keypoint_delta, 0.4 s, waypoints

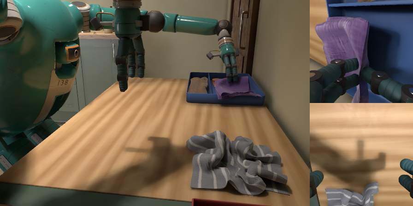R -56 135 578, 0 100 0, 16 0 99, 100, tips 0 -59 146, 12 58 146, -12 58 147. L 297 247 990, 5 79 -61, 20 59 78, 0, tips 0 8 143, 12 -9 145, -12 -8 145. Base. Camera 318, 0 32 95, 100 1 0

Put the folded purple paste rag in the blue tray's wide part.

R500500500499500495501500504t500500500i500500500m500500500 L512506562501499499501499499t500476485i500522489m500521489 B500500500
